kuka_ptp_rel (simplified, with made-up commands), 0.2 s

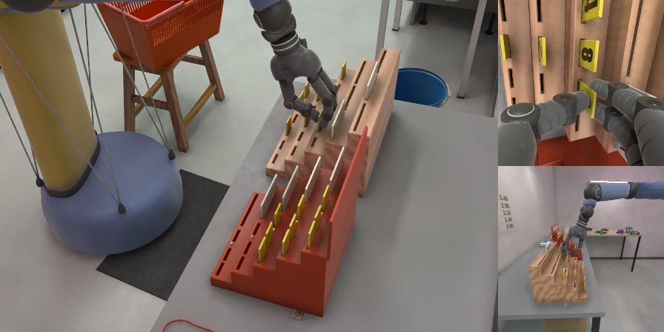R joints 103 62 -112 97 -64 -10 134, 846 -523 140, 37 -6 -93, 91 -17 38, 0, tips 0 -1 172, 15 19 180, -15 19 180. Torso joints 731. Base. Camera 938 -1644 1054, -16 71 -69, 98 18 -4

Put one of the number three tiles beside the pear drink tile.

PTP_REL {A1 1.27, A2 0.51, A3 0.99, A4 0.60, A5 -2.07, A6 0.60, A7 0.18}
